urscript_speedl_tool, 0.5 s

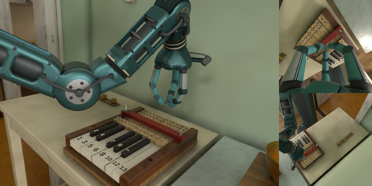R 93 213 557, -3 100 -4, -43 -5 -90, 16, tips 0 -16 152, 15 8 152, -14 8 152. Base. Camera 358, 2 33 94, 100 -6 0

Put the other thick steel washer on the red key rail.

speedl(in_tool([0.104, 0.054, 0.083, 0.08, 0.02, 0.20]), a=5)
rq_move(252)
set_thumb([0.000, 0.000, 0.000])
set_index([0.000, 0.000, 0.000])
set_middle([0.000, 0.000, 0.000])
set_base([0.000, 0.000, 0.000])
